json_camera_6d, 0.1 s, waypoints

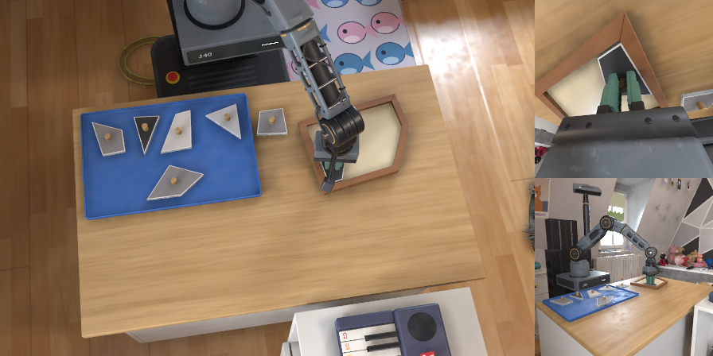R 153 -41 1505, -1 36 93, -100 -6 2, 13. Camera 1420, 1 -37 -93
{"arm": {"position": [0.153, -0.041, 1.505], "rotation": [-0.058, 0.931, -0.361, -0.998, -0.056, 0.015], "gripper": 0.013}}

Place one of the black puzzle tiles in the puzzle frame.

{"arm": {"position": [0.152, -0.041, 1.506], "rotation": [-0.055, 0.930, -0.363, -0.998, -0.054, 0.011], "gripper": 0.029}}
